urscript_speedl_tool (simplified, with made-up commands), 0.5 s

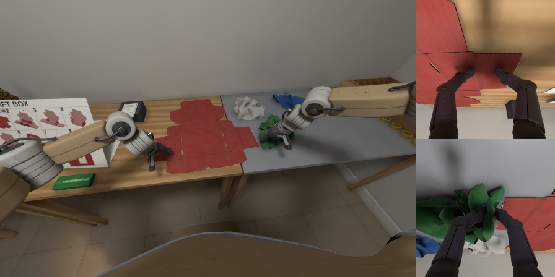R 295 539 431, -6 94 33, -99 0 -17, 0, tips 0 -3 146, 0 12 149. L -227 554 362, -6 90 42, -99 1 -17, 36, tips 0 24 145, 0 -29 146. Base. Head -7 51. Camera 1373, 0 78 63, 100 0 0

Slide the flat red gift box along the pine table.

right: speedl(in_tool([0.000, 0.000, 0.000, 0.00, 0.00, 0.00]), a=5)
right: rq_move(255)
right: set_thumb([0.000, 0.000, 0.000])
right: set_index([0.000, 0.000, 0.000])
left: speedl(in_tool([-0.003, 0.057, 0.000, 0.00, 0.00, 0.00]), a=5)
left: rq_move(222)
left: set_thumb([0.000, -0.013, -0.004])
left: set_index([0.000, 0.018, -0.005])
set_base([0.000, 0.000, 0.000])
set_head([0.00, 0.00])
